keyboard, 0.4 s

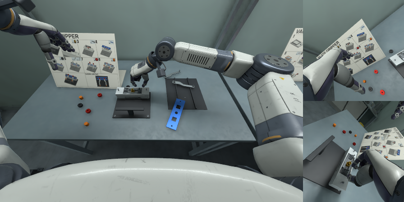R -64 383 374, -7 100 7, -100 -7 0, 14, tips 15 26 124, 15 67 126, 6 44 73, -10 40 66, -22 40 59. L -331 214 354, 0 100 0, -1 0 -100, 96, tips 15 12 123, 21 -106 124, 4 -106 125, -13 -107 122, -28 -104 102. Camera 491, 0 82 58, 100 0 0

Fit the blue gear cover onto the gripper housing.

R> r3 x1 middle 0 0 1 L> r3
